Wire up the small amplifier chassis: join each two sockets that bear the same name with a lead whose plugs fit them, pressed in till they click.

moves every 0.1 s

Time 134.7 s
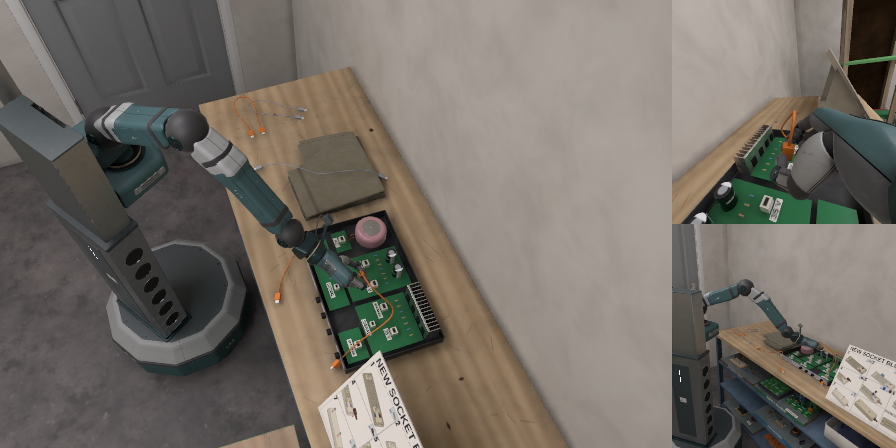C556 R515817420576563517529490405000t518536606i519557607m506545563e410730469

R471466476501504504500t501509495i501492496m500500499
R472466476500504504500t501511494i501490495
R473465476501504504500t501510494i502491495
R474464477501504505500t501508495i502492496
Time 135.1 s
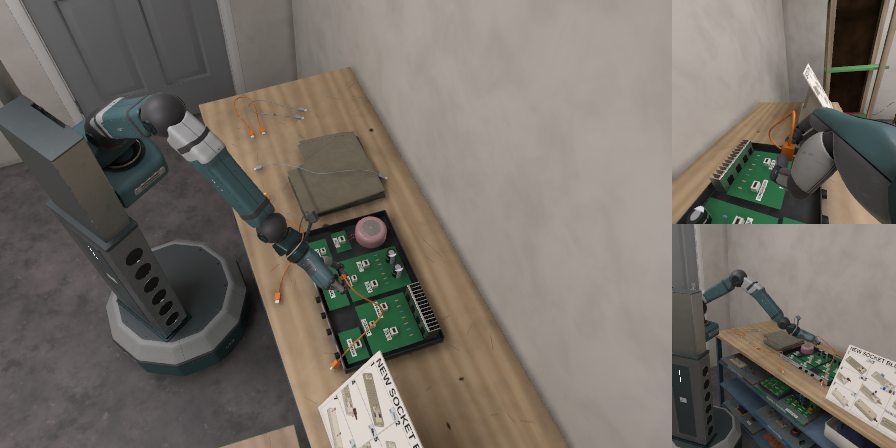C556 R502803410573568512523493403000t518536606i519557607m506545563e400717468

R476461477501504505500
R479460478501504504500i500493497
R481460479501504504500t500508496
R480460479501503504500
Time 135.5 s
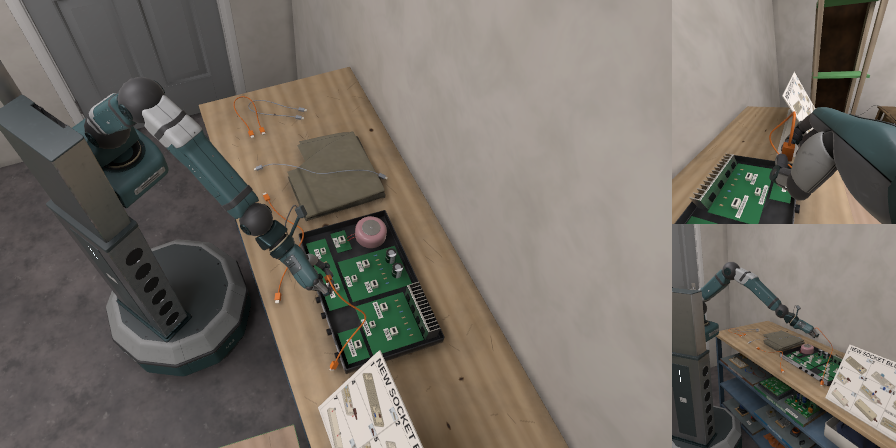C556 R494788401570571510519495402000t518536606i519557607m506545563e391707469

R480462480500503504500
R480465481500503505500
R483470483501502505500
R486474485501502504500
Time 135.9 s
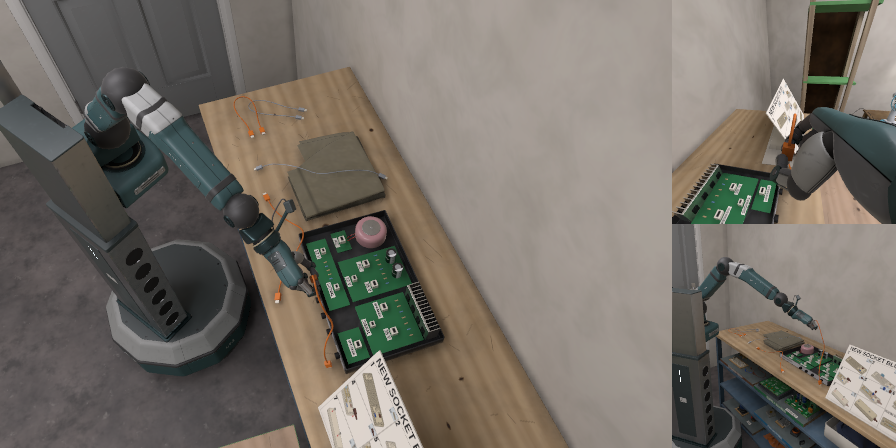C556 R486773393565576508515497401000t518536606i519557607m506545563e384701471

R488477488501502503500
R489479489500502502500
R489483490500501502500
R490487491500501503500
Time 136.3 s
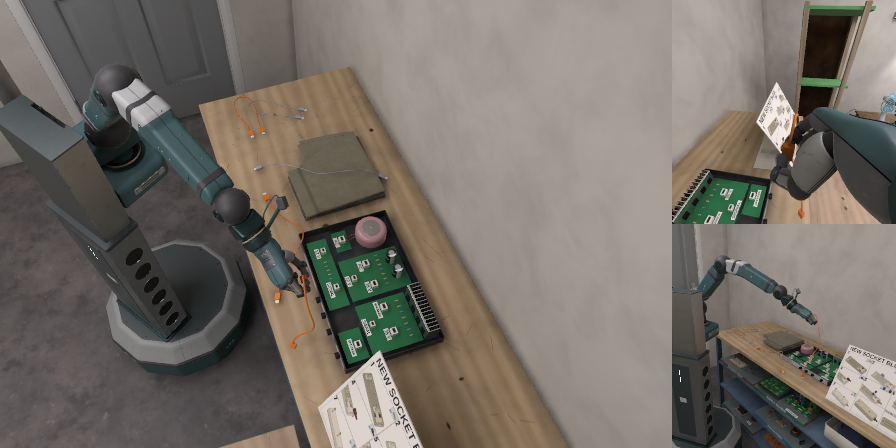C556 R480763388562578507513499401000t518536606i519557607m506545563e380699471

R492491494
R495494496
R497497498500500501500
hold
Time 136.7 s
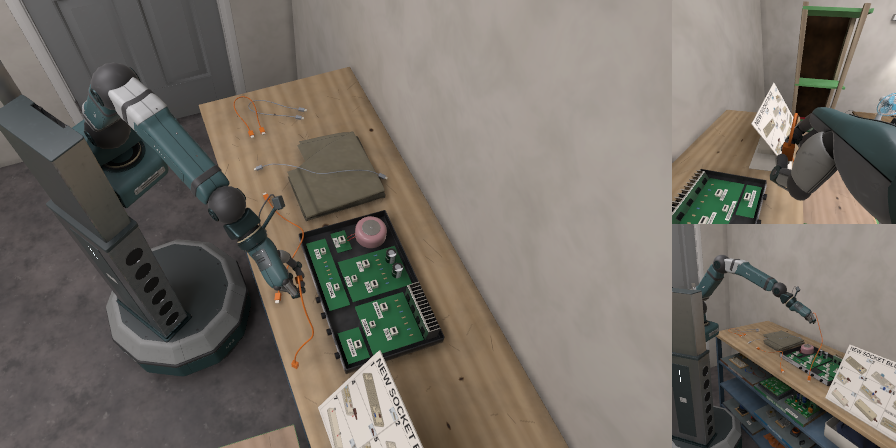C556 R478761387560579507512499401000t518536606i519557607m506545563e379699471

hold
hold
hold
hold
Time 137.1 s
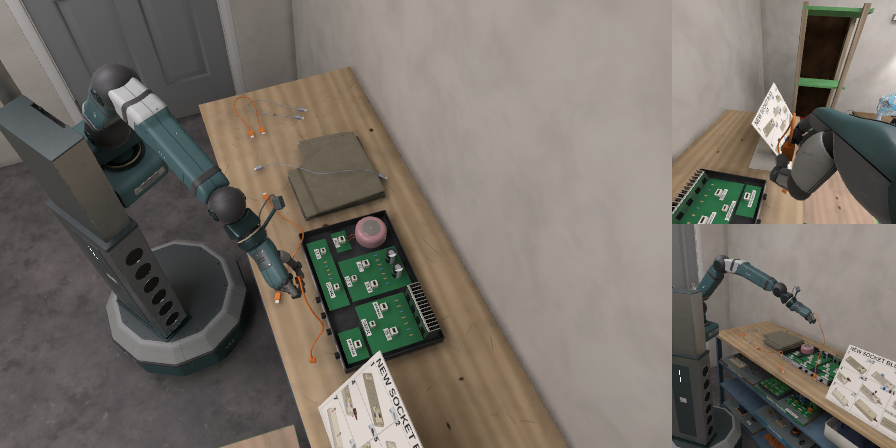C556 R478761387560579507512499401000t518536606i519557607m506545563e379699471

hold
hold
hold
hold
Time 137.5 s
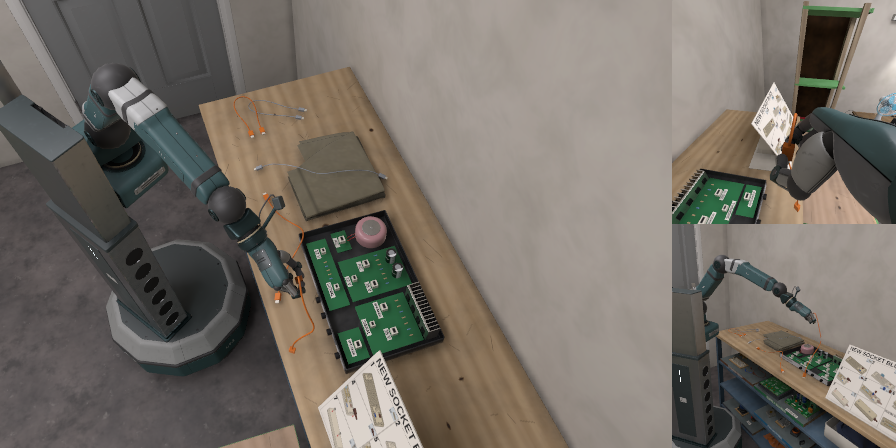C556 R478761387560579507512499401000t518536606i519557607m506545563e379699471

hold
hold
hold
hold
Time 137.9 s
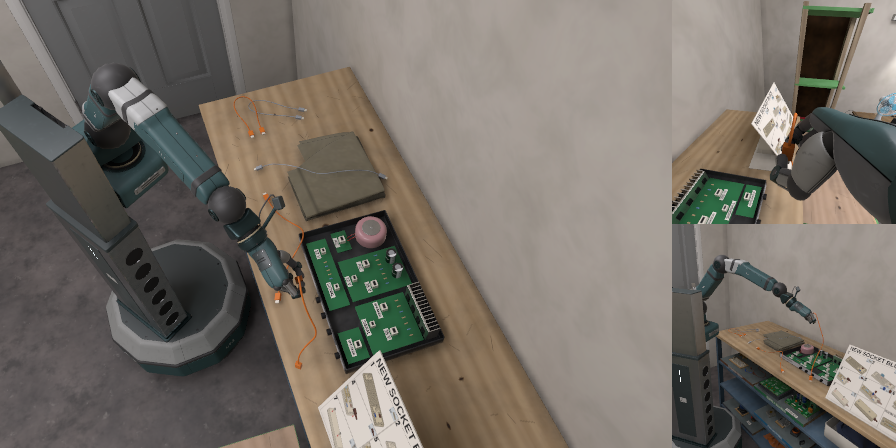C556 R478761387560579507512499401000t518536606i519557607m506545563e379699471

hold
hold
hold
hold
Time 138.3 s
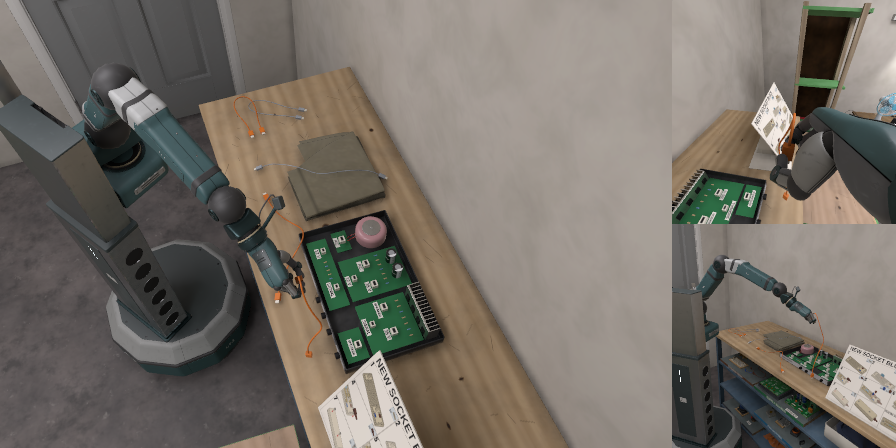C556 R478761387560579507512499401000t518536606i519557607m506545563e379699471

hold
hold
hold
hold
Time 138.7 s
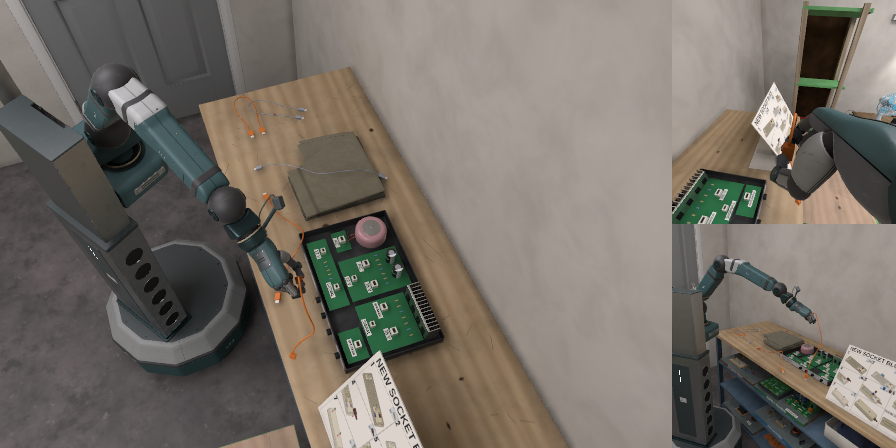C556 R478761387560579507512499401000t518536606i519557607m506545563e379699471

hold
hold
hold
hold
